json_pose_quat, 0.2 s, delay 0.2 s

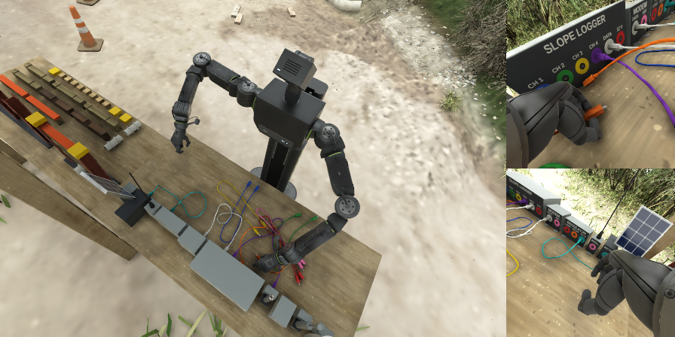R 392 -353 171, -3 26 -97, 100 8 -1, 15, tips 14 20 91, 14 59 92, 5 36 62, -8 34 55, -18 33 50. L 582 241 0, -12 -33 -94, -94 34 0, 7, tips 15 -25 90, 15 -52 91, 5 -36 62, -9 -34 56, -18 -33 50. Base. Camera 846 255 1182, -48 -23 -85, -55 83 9
{"right": {"position": [0.392, -0.353, 0.171], "rotation": [0.098, -0.671, -0.730, -0.087], "gripper": 0.015, "thumb": [0.014, 0.020, 0.091], "index": [0.014, 0.059, 0.092], "middle": [0.005, 0.036, 0.062], "ring": [-0.008, 0.034, 0.055], "little": [-0.018, 0.033, 0.050]}, "left": {"position": [0.582, 0.241, 0.000], "rotation": [0.143, 0.563, -0.807, 0.102], "gripper": 0.007, "thumb": [0.015, -0.025, 0.090], "index": [0.015, -0.052, 0.091], "middle": [0.005, -0.036, 0.062], "ring": [-0.009, -0.034, 0.056], "little": [-0.018, -0.033, 0.050]}, "base": [0.000, 0.000, 0.000]}

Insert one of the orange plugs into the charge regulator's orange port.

{"right": {"little": [-0.017, 0.033, 0.049]}, "left": {"gripper": 0.000, "thumb": [0.016, -0.033, 0.087], "index": [0.017, -0.043, 0.087], "middle": [0.005, -0.036, 0.061], "ring": [-0.009, -0.034, 0.055], "little": [-0.017, -0.033, 0.049]}}
